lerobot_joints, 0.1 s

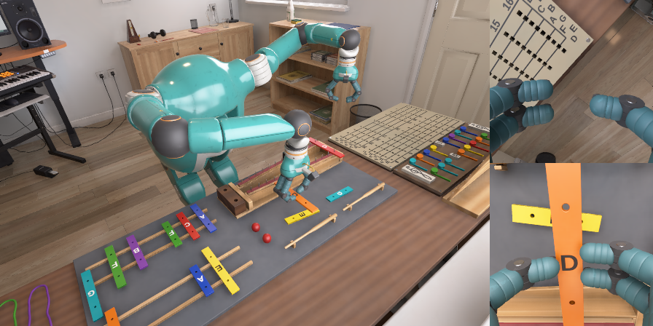R joints 123 43 -85 89 -81 83 -13, 529 -20 91, 0 0 -100, -9 -100 0, 16, tips 0 -18 130, 12 15 130, -12 15 130. L joints 125 128 -89 122 -74 93 -127, 339 469 174, 0 0 -100, -84 -53 0, 28, tips 0 23 129, 12 -22 130, -12 -22 130. Torso joints 354. Base. Camera 956 -511 662, -66 49 -57, 64 77 -7
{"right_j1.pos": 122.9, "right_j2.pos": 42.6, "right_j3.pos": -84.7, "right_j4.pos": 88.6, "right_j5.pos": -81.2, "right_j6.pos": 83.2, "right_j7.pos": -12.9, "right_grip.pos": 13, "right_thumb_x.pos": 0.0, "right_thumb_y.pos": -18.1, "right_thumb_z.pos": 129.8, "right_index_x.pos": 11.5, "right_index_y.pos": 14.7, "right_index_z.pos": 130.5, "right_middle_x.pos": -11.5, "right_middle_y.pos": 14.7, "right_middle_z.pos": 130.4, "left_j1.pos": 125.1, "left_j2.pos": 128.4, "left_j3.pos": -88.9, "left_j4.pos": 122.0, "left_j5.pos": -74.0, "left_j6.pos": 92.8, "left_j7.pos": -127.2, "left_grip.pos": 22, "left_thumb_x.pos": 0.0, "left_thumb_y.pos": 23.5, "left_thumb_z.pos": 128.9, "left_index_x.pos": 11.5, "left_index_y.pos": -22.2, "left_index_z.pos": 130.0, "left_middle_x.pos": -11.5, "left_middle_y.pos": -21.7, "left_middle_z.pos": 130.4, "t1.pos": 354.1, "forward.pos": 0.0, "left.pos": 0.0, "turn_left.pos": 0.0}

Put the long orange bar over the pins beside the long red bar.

{"right_j1.pos": 124.8, "right_j2.pos": 34.6, "right_j3.pos": -84.1, "right_j4.pos": 86.8, "right_j5.pos": -80.8, "right_j6.pos": 83.4, "right_j7.pos": -6.3, "right_grip.pos": 1, "right_thumb_x.pos": 0.0, "right_thumb_y.pos": -12.0, "right_thumb_z.pos": 126.7, "right_index_x.pos": 11.5, "right_index_y.pos": 9.9, "right_index_z.pos": 128.5, "right_middle_x.pos": -11.5, "right_middle_y.pos": 9.9, "right_middle_z.pos": 128.4, "left_j1.pos": 125.0, "left_j2.pos": 128.4, "left_j3.pos": -89.2, "left_j4.pos": 122.0, "left_j5.pos": -74.1, "left_j6.pos": 92.5, "left_j7.pos": -127.2, "left_grip.pos": 22, "left_thumb_x.pos": 0.0, "left_thumb_y.pos": 23.0, "left_thumb_z.pos": 129.0, "left_index_x.pos": 11.5, "left_index_y.pos": -21.7, "left_index_z.pos": 130.0, "left_middle_x.pos": -11.5, "left_middle_y.pos": -21.8, "left_middle_z.pos": 130.4, "t1.pos": 355.2, "forward.pos": 0.0, "left.pos": -0.1, "turn_left.pos": 0.0}
